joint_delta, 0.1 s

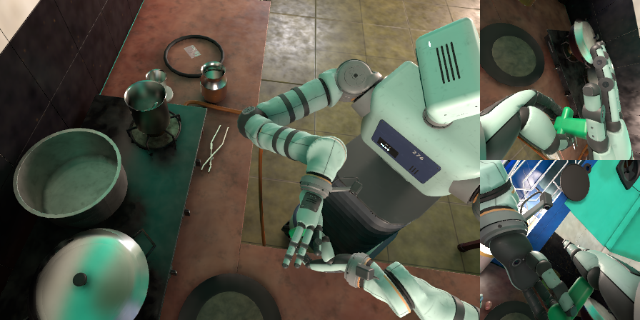R joints 83 36 -36 120 56 -95 90, 564 28 284, 47 40 -79, 77 25 59, 25, tips 47 87 63, 22 120 81, 4 129 86. L joints 94 68 -62 110 125 -38 125, 534 2 279, -18 -98 3, -63 14 77, 25, tips 11 -21 104, 18 -57 105, 4 -59 106. Torso joints 139. Camera 796 78 934, -34 -38 -86, -79 61 4

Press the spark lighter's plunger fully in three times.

R482498494506475513498499t499500500i500500500m500500500 L500500499500499500500485t504477492i499516495m499510497
